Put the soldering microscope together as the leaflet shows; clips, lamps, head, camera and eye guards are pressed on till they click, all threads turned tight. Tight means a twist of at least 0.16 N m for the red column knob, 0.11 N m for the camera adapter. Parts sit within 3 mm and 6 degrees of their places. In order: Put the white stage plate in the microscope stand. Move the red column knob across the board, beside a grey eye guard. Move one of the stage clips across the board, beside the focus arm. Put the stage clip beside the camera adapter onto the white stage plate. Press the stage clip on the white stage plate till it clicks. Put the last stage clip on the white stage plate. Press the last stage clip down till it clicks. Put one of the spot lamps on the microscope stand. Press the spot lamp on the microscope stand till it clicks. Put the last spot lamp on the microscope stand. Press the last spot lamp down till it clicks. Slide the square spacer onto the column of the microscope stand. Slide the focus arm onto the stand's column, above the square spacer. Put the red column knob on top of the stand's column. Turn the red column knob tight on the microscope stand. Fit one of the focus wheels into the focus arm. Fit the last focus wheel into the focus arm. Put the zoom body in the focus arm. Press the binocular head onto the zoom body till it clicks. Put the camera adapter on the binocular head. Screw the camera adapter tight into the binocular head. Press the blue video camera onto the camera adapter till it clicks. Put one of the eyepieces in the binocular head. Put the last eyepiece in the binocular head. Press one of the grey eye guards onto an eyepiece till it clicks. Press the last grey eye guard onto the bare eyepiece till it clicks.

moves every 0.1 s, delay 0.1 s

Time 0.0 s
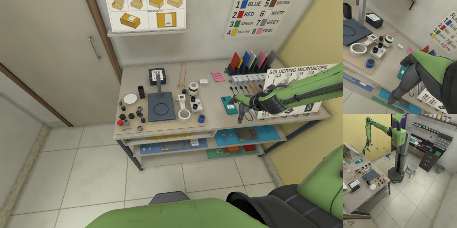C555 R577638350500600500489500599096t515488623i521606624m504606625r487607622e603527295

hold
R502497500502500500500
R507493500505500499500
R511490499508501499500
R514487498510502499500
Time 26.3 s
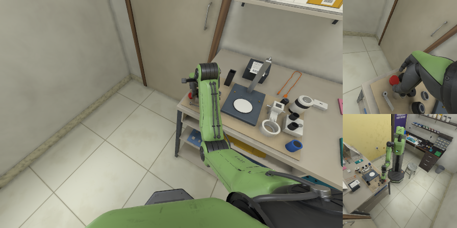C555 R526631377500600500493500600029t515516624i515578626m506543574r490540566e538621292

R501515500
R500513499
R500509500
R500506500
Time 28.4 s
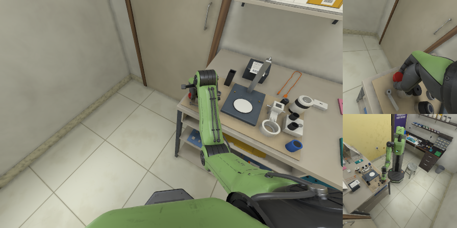C555 R526637377500600500492500600016t515524624i515568625m506543571r490540563e538623290

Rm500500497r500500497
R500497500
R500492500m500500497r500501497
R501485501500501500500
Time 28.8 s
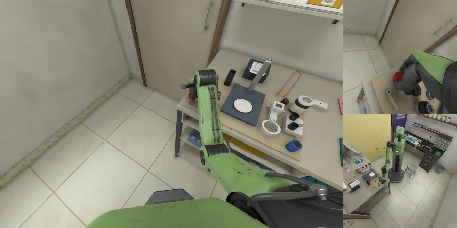C555 R526636377500600500493500600016t515524624i515568625m506543567r490541559e538622290

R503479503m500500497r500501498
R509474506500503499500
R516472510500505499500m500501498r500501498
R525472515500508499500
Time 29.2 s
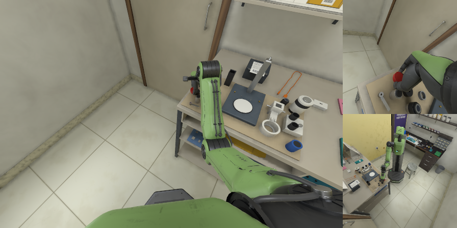C555 R529627379501600500496500600016t515524624i515568625m506543564r490542557e539620294

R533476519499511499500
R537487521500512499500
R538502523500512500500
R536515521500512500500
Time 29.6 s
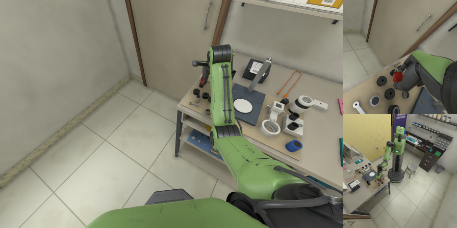C555 R543619388502600499512501599017t515524624i515568625m506544564r490542556e547612303

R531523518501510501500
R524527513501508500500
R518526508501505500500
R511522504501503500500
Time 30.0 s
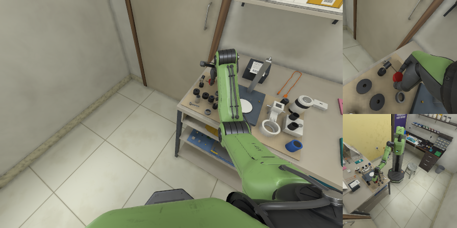C555 R555629395501600499525501597017t515524624i515568625m506544564r490542556e553609304

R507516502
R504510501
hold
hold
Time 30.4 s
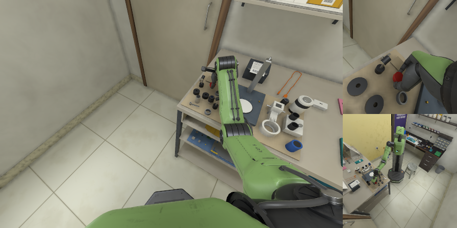C555 R557635396501600499527500596017t515524624i515568625m506544564r490542556e555610303

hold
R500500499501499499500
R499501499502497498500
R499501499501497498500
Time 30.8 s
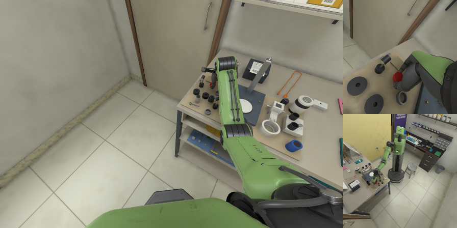C555 R557636396502600501525498597017t515524624i515568625m506544564r490542556e555611302

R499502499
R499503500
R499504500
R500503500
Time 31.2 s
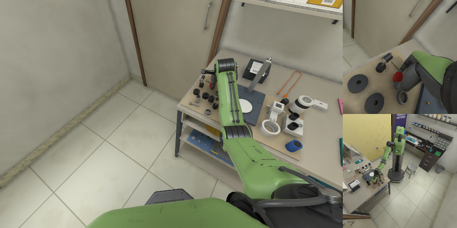C555 R557637396503600501524498597017t515524624i515568625m506544564r490542556e555612302

hold
hold
R500500500
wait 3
Rt500509498i501491498m500501499r500501500
Rt500503499i500497499m500500499r500501500
Rt500499500i500501500m500499500r500499500
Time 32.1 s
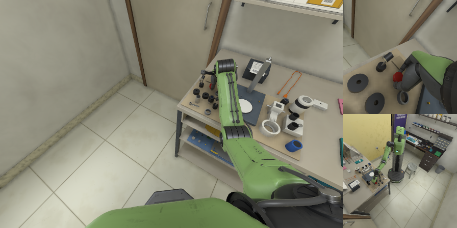C555 R557637396503600501524498597017t515524624i515568625m506545563r490543556e555612301

Rt500498500i500502500m500499501r500499500
Rt500497500i500503500
Rt500496500i500504500
Rt500495500i500506500m500500505r500499504
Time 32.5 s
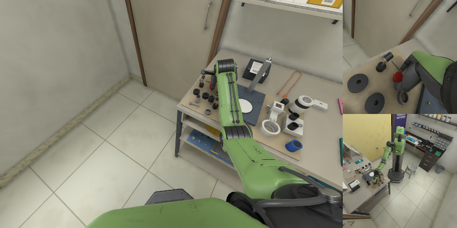C555 R557637396503600501524498597020t515522624i515570625m506544564r490542556e555612301

Rt500497500m500500506r500498506
Rm500499507r500498506
Rm500500506r500499506
hold
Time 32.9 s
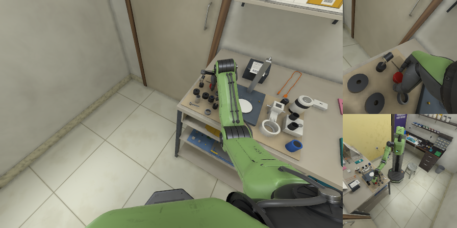C555 R557637396503600501524498597027t515518624i515576625m506543570r490540562e555612301

Rr500500503
Rm500500501
Rm500500501
hold
R500499500
R500493500
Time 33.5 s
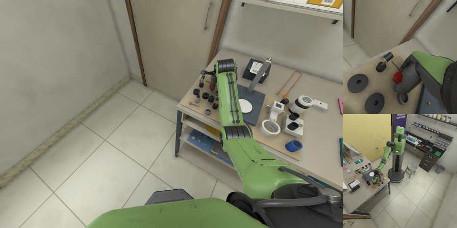C555 R557637396503600501524498597027t515518624i515576625m506544574r490540565e555612301

R501485501500501500500
R503477501500502500500
R505472500499504501500
R508466500497507503500
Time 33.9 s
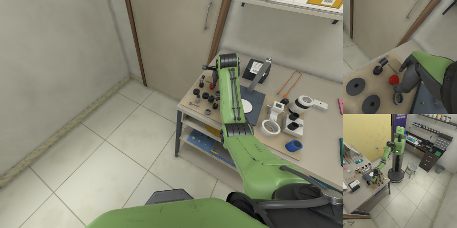C555 R558630396503600501526498597027t515518624i515576625m506544574r490540565e555610303

R511462501496509504500
R512464500497509504500
R511469498497509504500
R510475498497508503500
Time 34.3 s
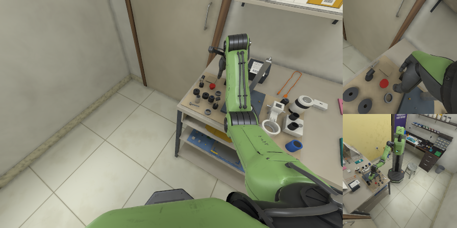C555 R562615396497600496538505592027t515518624i515576625m506544574r490540565e557601310

R507481498497506502500
R504490498
R502496499500501500500
hold
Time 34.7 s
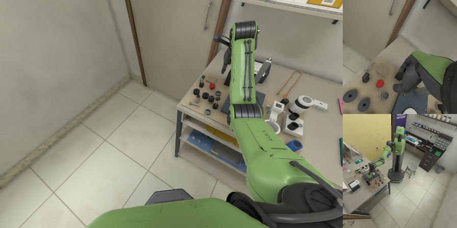C555 R565608395494600494545508589027t515518624i515576625m506544574r490540565e559596313

R500500500
hold
hold
hold
R500500501
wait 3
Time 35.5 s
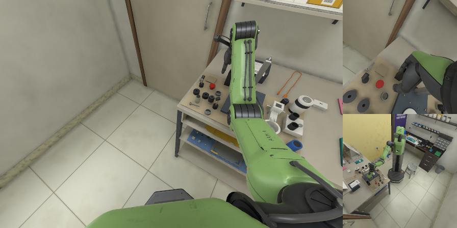C555 R565608395494600494545508589027t515518624i515576625m506544574r490540565e559596313

B500500503
B500500512
B500500525
R498501500 B500500538
B500500549
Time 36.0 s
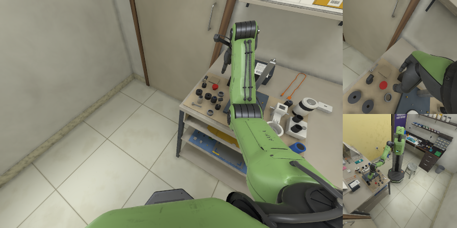C555 R565608395494600494545508589027t515518624i515576625m506544574r490540565e557596314

R498500500 B500500558
R499499500500500500500 B500500565
B500500571
R499500500 B500500575
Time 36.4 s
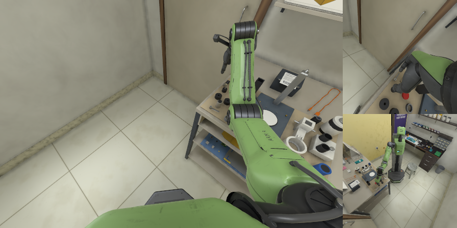C555 R564608395493600494545508589027t515518624i515576625m506544574r490540565e556596315

B500500576
B500500575
B500500572
B500500566
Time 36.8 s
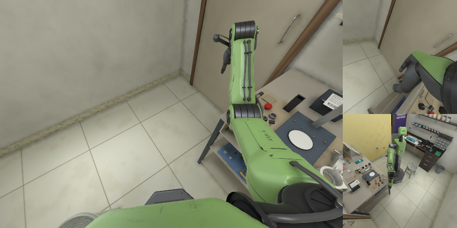C555 R564608395493600494545509589027t515518624i515576625m506544574r490540565e556596315

B500500559
B500500549
R501500500 B500500538
B500500526
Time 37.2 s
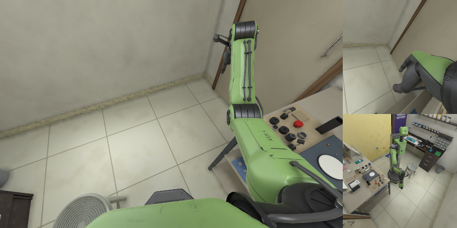C555 R564608395493600494545508589027t515518624i515576625m506544574r490540565e558596314

B500500513
R501499499
hold
hold
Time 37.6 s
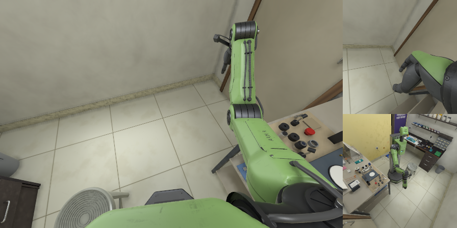C555 R565608395494600494545508589027t515518624i515576625m506544574r490540565e559596313

hold
R501500500i500499500
R506503498499503500500t500509500i500491500
R512506496498506501500t500502500i500497500
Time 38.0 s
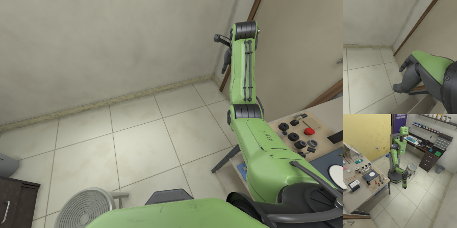C555 R565608395494600494545508589027t515518624i515576625m506544574r490540565e559596313

R518510494498509501500t501507499i501493499m500500498r500501499
R523512492498511501500t500503500i500495500m500500501r500500501
R529513489497514501500i499496500m500500501r500500501
R533514487497517502500t500502501i499497501m500500501
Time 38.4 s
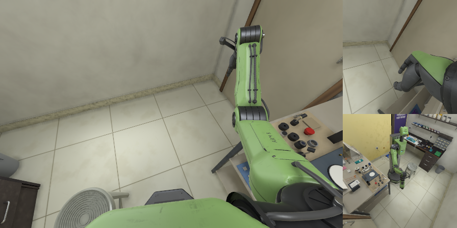C555 R574613392491599492557512581016t515525624i516568625m506543574r490540565e563597311

R535515486497518501500t500503500i500497500
R536514485497517501500t500499500i500498500
R535513484497517500500t500505499i501493498m500500499r500500499
R535512483497517500500t500502500i500499500m499500500r500501500
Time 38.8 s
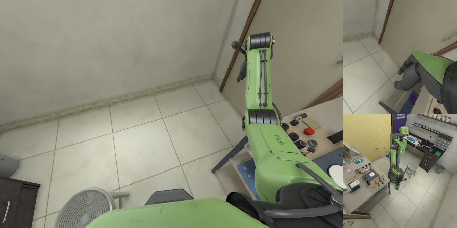C555 R589619386486599490576517563013t515526624i515565626m506544574r490540566e571597308

R535511482498518500500t500503499i500496499m499500500
R535510481498518499500t500506499i500494499m500500498r500500498
R535509480498517499500t500500501i500502500m500500501r500499500
R535508480499517498500t500499501
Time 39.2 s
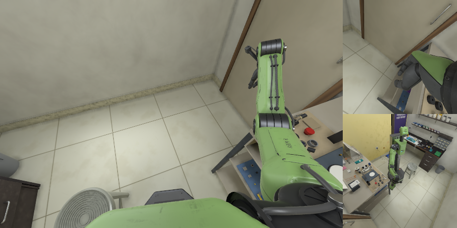C555 R604624379484598491590518539005t515532623i516559624m506543573r490541565e578597304

R534507479499517498500i499505501r500500501
R534506478499518498500
R533504477499518497500
R533503477499517497500
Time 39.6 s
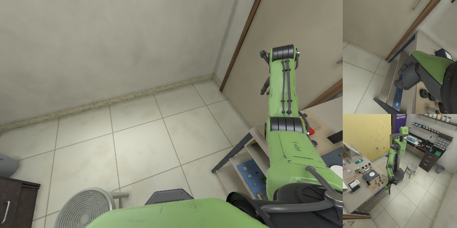C555 R619627370485599493598516514009t515529624i515564625m506544575r490540566e586596300

R533502476500517496500
R533502476500517496500
R532500475500517495500
R531499475500517495500
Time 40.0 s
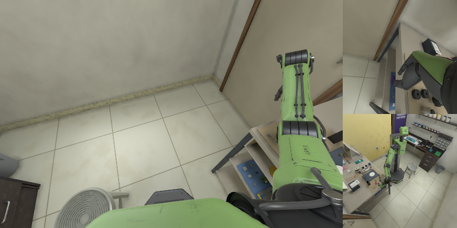C555 R633627361489599497599511488009t515529624i515564625m506544575r490540566e592594296

R530498475500516495500
R528498475500516495500
R524501478500514495500
R520506482500511496500
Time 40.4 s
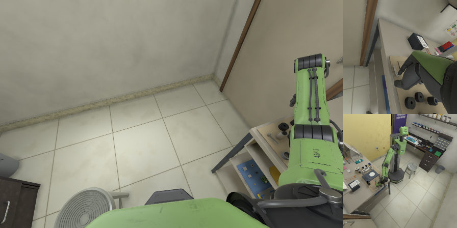C555 R646627350496600499593504464009t515529624i515564625m506544575r490540566e598592291

R514510487500508497500
R508512491500505498500
R503508496500502498500
hold
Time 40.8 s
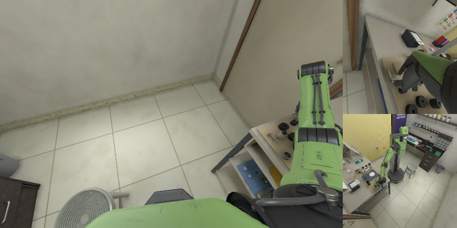C555 R652631345500600500589500455009t515529624i515564625m506544575r490540566e601592288

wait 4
R500500500
R501500500
hold
R500499500
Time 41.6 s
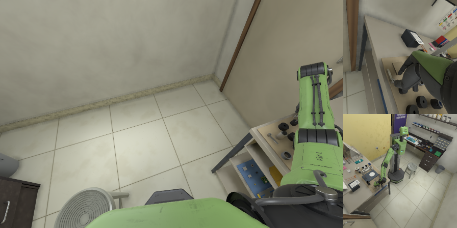C555 R652632345500600500589500455009t515529624i515564625m506544575r490540566e601593288

hold
hold
R499507501
R498513502500499500500
R498515502500498500500
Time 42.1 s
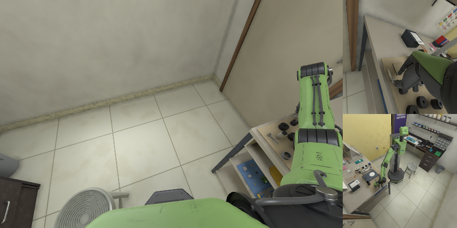C555 R652633345500600500589500455009t515529624i515564625m506544575r490540566e600593288

R499512501
R500509500
R500506500
hold
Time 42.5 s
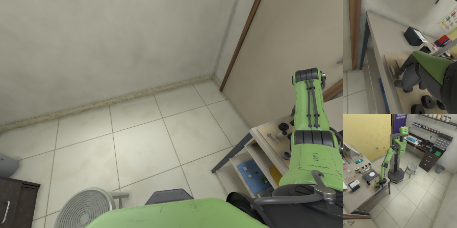C555 R652638346500600500590500457009t515529624i515564625m506544575r490540566e599595288

R500501501500499500500
hold
R499500500500500500500
Rt500505500i501496500
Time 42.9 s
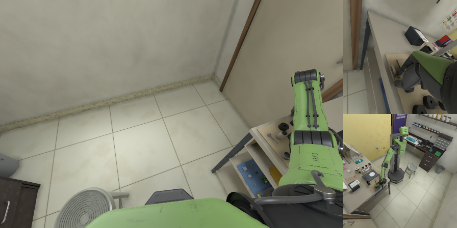C555 R652639346500600500590500457009t515529624i515564625m506544575r490540566e599595288

Ri501495500
R500499500t500505500
Rt500504499i500496499m500500499
Rt501508497i501492497m500500497r500500497
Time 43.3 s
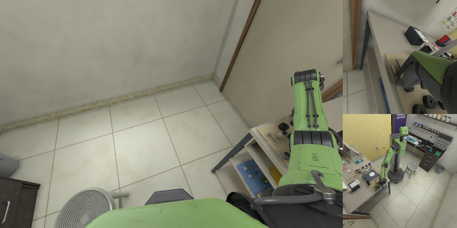C555 R652639346500600500590500457003t515534625i516560626m506544575r490540566e599595288

Rt500506498i500495498
Ri500495499m500500497r500500497
Rt500504499i500497499m500500497r500500497
Rt500503499m500500497
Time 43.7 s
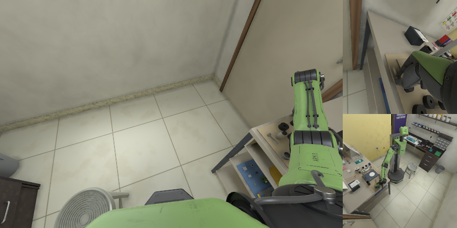C555 R652639346500600500590500457001t515535624i516559625m506544571r490540562e599595288

R500499500m500500497r500501498
R499495501
R497489503500498500500
R494482506501496499500
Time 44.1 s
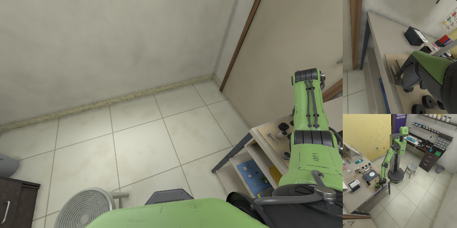C555 R651637346500600500591500457002t515534624i516558625m506544569r490541560e599595288

R490477508501494498500
R485475511501490497500
R480476514501486497500
R476477515501484497500
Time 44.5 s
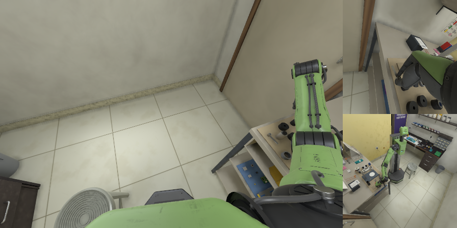C555 R647627350503600502595498469002t515534624i516558625m506544568r490541560e600595287

R473477514502483496500
R471477512502483495500
R469477509501483495500t501505499
R468478507501483495500t501506499i501496499m500500499
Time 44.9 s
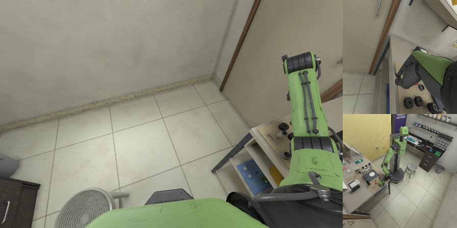C555 R633616356510599507600491497002t515534624i516558625m506544568r490541560e600598284

R467479505501483495500i501495499m500500498r500501499
R466480503501483496500t501507498i501494498m500500497r500501498
R464483503500483496500t501507498i501492498r500501497
R462488505499482498500m500500497
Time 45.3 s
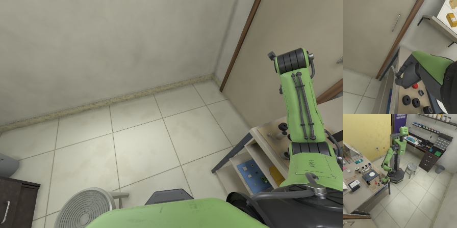C555 R621608357514598511597484520001t515535624i516558625m506544566r490542559e599600282

R461493508498482500500t501507498r500501498
R460496512497482502500i501494498m500501498
R459498514497482503500t500504499i500497499m500501500
R458497514497482503500t500503499m500500502r500499502
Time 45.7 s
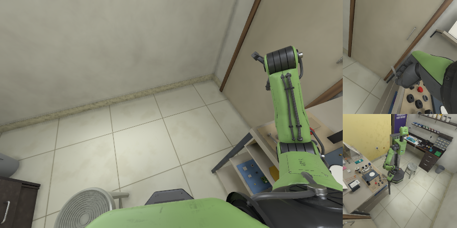C555 R604605361511599511588485546001t515535624i516558625m506545564r490543556e594604285

R460496513498482502500m500499503r500499503
R463495512499484501500m500499503r500499503
R468494510499486501500
R474494507499489501500
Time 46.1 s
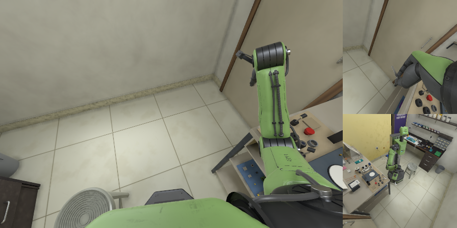C555 R587604366506599510574489566001t515535624i516559625m506544567r490542559e584608291

R480496505500491500500
R488498503500495500500
hold
hold
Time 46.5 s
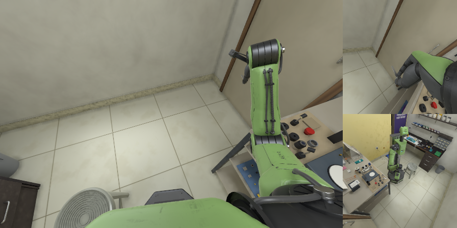C555 R580602367505599510566489574001t515535624i516559625m506544567r490542560e578609294

hold
B500500502
B500500507
B500500509
B499500506
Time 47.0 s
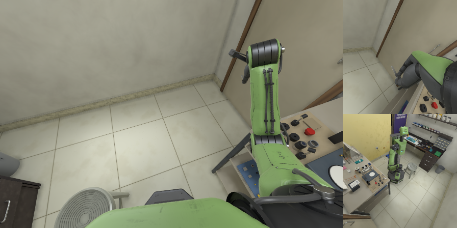C555 R580602368504599510566489574001t515535624i516559625m506544567r490542560e577609295

R500499500 B490500501
B475500499
B461500499
B451500499
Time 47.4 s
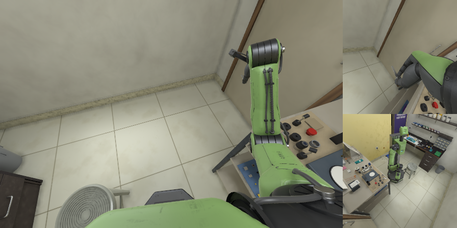C555 R580603367505599509566490574001t515535624i516559625m506544567r490542560e578609291

B445500498
B445500498
B453500499
B464500499
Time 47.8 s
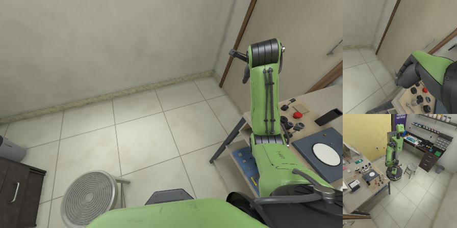C554 R580602368505599510566489574001t515535624i516559625m506544567r490542560e578609295

B479500499
B493500498
B500500492
B501500483
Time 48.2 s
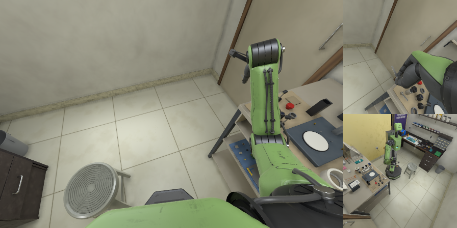C554 R580602368505599511566489574001t515535624i516559625m506544567r490542560e578609295

B501500472
R501499497 B500500462
R501500499 B500500453
B500500446
